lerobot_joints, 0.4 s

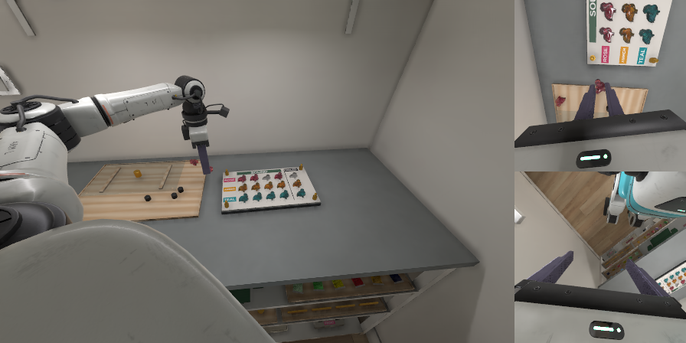R joints -8 136 52 107 -34 102 -130, 292 -231 383, 0 0 -100, 0 100 0, 128. L joints 84 85 -82 88 -90 92 -26, 397 548 76, -1 0 -100, -50 -87 1, 23. Torso joints 326. Base. Head 43 39. Camera 132 59 486, 57 53 -63, 68 -73 0
{"right_j1.pos": -8.3, "right_j2.pos": 136.1, "right_j3.pos": 51.5, "right_j4.pos": 107.2, "right_j5.pos": -33.6, "right_j6.pos": 102.4, "right_j7.pos": -130.3, "right_grip.pos": 100, "left_j1.pos": 83.5, "left_j2.pos": 84.6, "left_j3.pos": -82.3, "left_j4.pos": 88.3, "left_j5.pos": -90.4, "left_j6.pos": 91.6, "left_j7.pos": -26.2, "left_grip.pos": 18, "t1.pos": 326.2, "forward.pos": 0.0, "left.pos": 0.0, "turn_left.pos": 0.0, "pan.pos": 43.0, "tilt.pos": 39.0}

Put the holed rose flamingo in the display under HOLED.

{"right_j1.pos": -8.1, "right_j2.pos": 136.3, "right_j3.pos": 51.2, "right_j4.pos": 107.0, "right_j5.pos": -33.5, "right_j6.pos": 102.4, "right_j7.pos": -130.5, "right_grip.pos": 100, "left_j1.pos": 89.1, "left_j2.pos": 68.1, "left_j3.pos": -87.7, "left_j4.pos": 81.7, "left_j5.pos": -90.6, "left_j6.pos": 91.4, "left_j7.pos": -2.8, "left_grip.pos": 0, "t1.pos": 325.4, "forward.pos": -0.1, "left.pos": 0.0, "turn_left.pos": 0.0, "pan.pos": 43.0, "tilt.pos": 39.0}
